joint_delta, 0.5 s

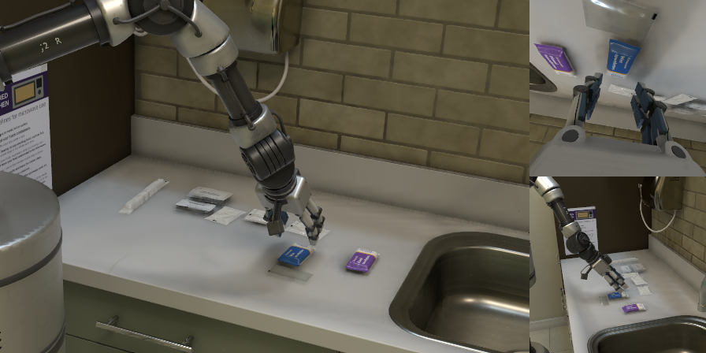R joints 91 62 88 -89 -25 52, 126 -645 62, 42 -47 -78, 74 67 0, 62. Torso joints 211. Camera -1269 42 768, 85 -37 -36, -38 -92 5

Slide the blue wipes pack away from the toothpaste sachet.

R511504495494498503500
